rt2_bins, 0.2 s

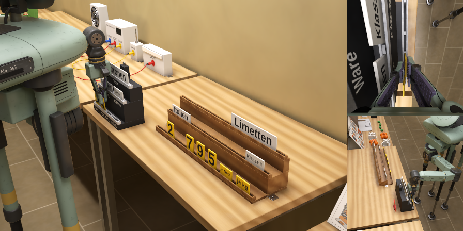R 619 220 883, 2 -1 -100, -92 40 -2, 8. Base. Camera -468 -918 1523, 73 53 -43, 57 -82 -4

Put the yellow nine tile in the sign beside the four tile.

0 128 128 139 128 128 128 236 128 128 128
